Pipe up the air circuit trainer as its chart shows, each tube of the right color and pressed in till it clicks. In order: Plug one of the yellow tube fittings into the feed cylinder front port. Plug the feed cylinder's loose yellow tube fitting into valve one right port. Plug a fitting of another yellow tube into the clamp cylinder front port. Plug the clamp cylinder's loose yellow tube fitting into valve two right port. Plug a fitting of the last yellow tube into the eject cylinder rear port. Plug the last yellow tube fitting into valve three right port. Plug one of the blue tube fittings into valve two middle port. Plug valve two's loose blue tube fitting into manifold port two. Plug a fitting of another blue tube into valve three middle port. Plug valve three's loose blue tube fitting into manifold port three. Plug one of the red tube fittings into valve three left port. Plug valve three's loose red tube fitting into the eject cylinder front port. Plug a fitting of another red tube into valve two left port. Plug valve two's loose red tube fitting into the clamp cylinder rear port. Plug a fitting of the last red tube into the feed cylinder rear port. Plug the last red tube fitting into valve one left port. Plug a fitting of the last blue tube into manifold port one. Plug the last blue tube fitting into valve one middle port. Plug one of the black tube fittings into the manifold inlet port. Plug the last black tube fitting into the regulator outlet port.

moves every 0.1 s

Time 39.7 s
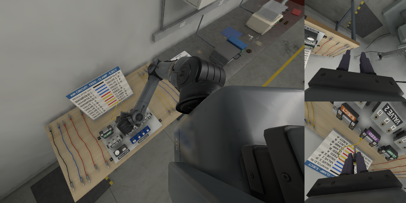C567 R442689300469582548480544412013e503625348 L454688168432573505476484404031e571621131 E413567

R474509446484521516500
R475514447485522516500
R476518450486522516500
R481520459489520514500
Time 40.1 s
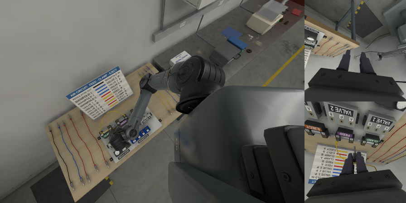C567 R432693279464584541448518417013e492632330 L454688168432573505476484404031e571621131 E413567

R488523469493517512500
R494532484497510507500
R498538495
R502533501
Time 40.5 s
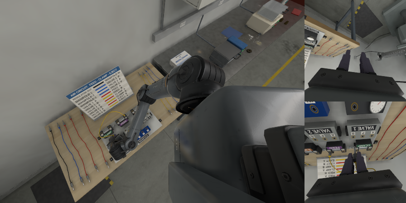C567 R427708268461582542430503429013e491637317 L454688168432573505476484404031e571621131 E413567

R501521502
R498512503
R498507503
R499503503
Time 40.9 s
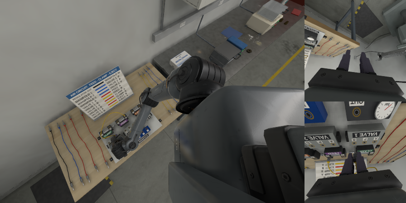C567 R427714269461582542430503428013e494640315 L454688168432573505476484404031e571621131 E413567

hold
hold
hold
R500503499499500500500
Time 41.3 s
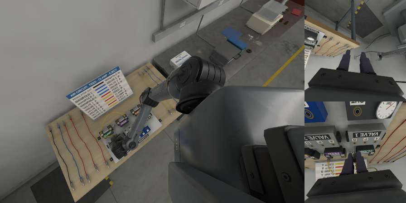C567 R427715270461582542430503428013e494640315 L454688168432573505476484404031e571621131 E413567

R500506499
R500507500
R500506500
R500507500
